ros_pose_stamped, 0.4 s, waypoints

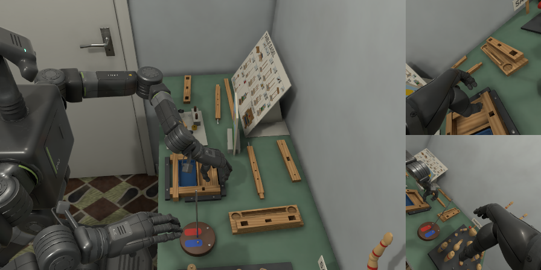R 371 -317 313, 38 18 -91, 82 38 42, 96, tips 15 -12 123, 21 106 124, 4 106 125, -13 107 122, -28 104 102. L 552 24 79, 8 -1 -100, -100 -2 -7, 40, tips 15 -19 125, 24 -74 125, 7 -75 125, -10 -40 66, -21 -39 60. Base. Camera 461 -706 1021, 5 71 -71, 100 -7 0
right_pose: {position: {x: 0.3708, y: -0.3167, z: 0.3132}, orientation: {x: 0.527, y: 0.822, z: 0.182, w: 0.114}}
right_gripper: {position: 0.0960}
right_thumb: {thumb_x: 0.0150, thumb_y: -0.0120, thumb_z: 0.1231}
right_index: {index_x: 0.0211, index_y: 0.1056, index_z: 0.1242}
right_middle: {middle_x: 0.0040, middle_y: 0.1063, middle_z: 0.1253}
right_ring: {ring_x: -0.0125, ring_y: 0.1067, ring_z: 0.1216}
right_little: {little_x: -0.0281, little_y: 0.1044, little_z: 0.1022}
left_pose: {position: {x: 0.5524, y: 0.0240, z: 0.0787}, orientation: {x: -0.712, y: 0.701, z: -0.031, w: 0.022}}
left_gripper: {position: 0.0402}
left_thumb: {thumb_x: 0.0147, thumb_y: -0.0192, thumb_z: 0.1247}
left_index: {index_x: 0.0236, index_y: -0.0742, index_z: 0.1252}
left_middle: {middle_x: 0.0067, middle_y: -0.0746, middle_z: 0.1254}
left_ring: {ring_x: -0.0098, ring_y: -0.0401, ring_z: 0.0661}
left_little: {little_x: -0.0211, little_y: -0.0388, little_z: 0.0596}
base: {forward: 0.0000, left: 0.0000, turn_left: 0.000}

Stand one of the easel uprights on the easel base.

right_pose: {position: {x: 0.3711, y: -0.3174, z: 0.3129}, orientation: {x: 0.527, y: 0.822, z: 0.182, w: 0.114}}
left_pose: {position: {x: 0.6928, y: 0.0894, z: 0.0649}, orientation: {x: -0.712, y: 0.702, z: -0.005, w: 0.003}}
left_gripper: {position: 0.0401}
left_thumb: {thumb_x: 0.0148, thumb_y: -0.0189, thumb_z: 0.1247}
left_index: {index_x: 0.0236, index_y: -0.0747, index_z: 0.1251}
left_middle: {middle_x: 0.0066, middle_y: -0.0747, middle_z: 0.1253}
left_ring: {ring_x: -0.0099, ring_y: -0.0404, ring_z: 0.0656}
left_little: {little_x: -0.0208, little_y: -0.0388, little_z: 0.0597}
base: {forward: 0.0000, left: -0.0001, turn_left: 0.000}
